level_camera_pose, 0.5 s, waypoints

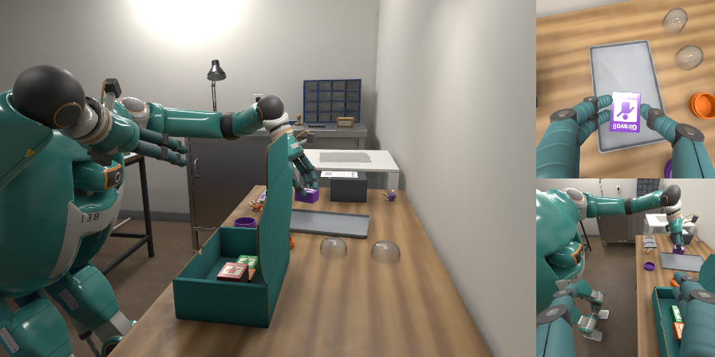R -225 118 648, 10 46 88, 99 -2 -10, 126, tips 0 -75 146, 12 74 147, -12 74 147. L 97 273 962, 40 89 -24, -50 -1 -87, 35, tips 0 26 145, 12 -26 147, -12 -26 146. Base. Camera 363, 0 24 97, 100 2 0
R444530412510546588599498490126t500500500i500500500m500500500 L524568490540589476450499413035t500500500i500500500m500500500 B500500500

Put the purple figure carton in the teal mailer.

L502563458521589460412500453020t500492498i500507499m500507498
